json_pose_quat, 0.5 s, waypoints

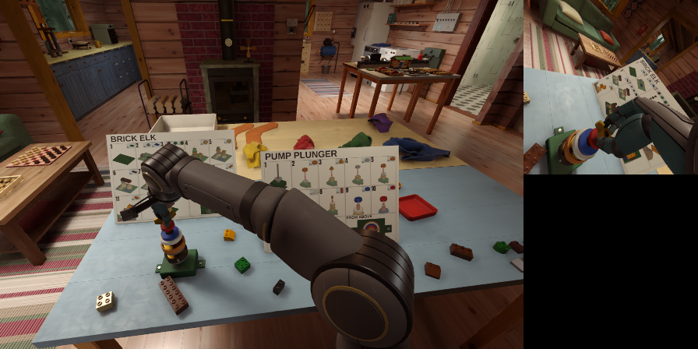R 433 345 971, 0 1 -100, 83 55 1, 13, tips 13 26 104, 20 51 105, 6 52 105. Base. Head -5 34. Camera 28 152 1357, 83 -7 -56, -9 -100 0
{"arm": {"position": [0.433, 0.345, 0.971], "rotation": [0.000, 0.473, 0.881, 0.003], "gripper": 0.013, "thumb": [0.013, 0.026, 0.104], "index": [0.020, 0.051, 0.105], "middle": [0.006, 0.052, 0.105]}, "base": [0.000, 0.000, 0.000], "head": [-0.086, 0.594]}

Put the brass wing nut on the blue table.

{"arm": {"position": [0.413, 0.396, 0.980], "rotation": [0.000, 0.464, 0.886, 0.003], "gripper": 0.000, "thumb": [0.014, 0.032, 0.102], "index": [0.019, 0.047, 0.104], "middle": [0.005, 0.048, 0.104]}, "head": [-0.084, 0.593]}
